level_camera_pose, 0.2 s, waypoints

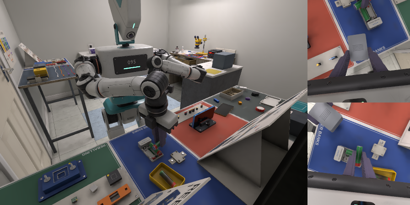R 20 396 417, 7 98 20, 75 8 -66, 17. L -1 396 585, -1 92 -40, -94 -14 -32, 55. Base. Camera 457, -1 48 88, 100 1 0
R505599354507598520575508434017 L500599396499592460406486468055 B500500500

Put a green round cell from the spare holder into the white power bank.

R502599355501598521594506466000 L500599396499592460406486468046
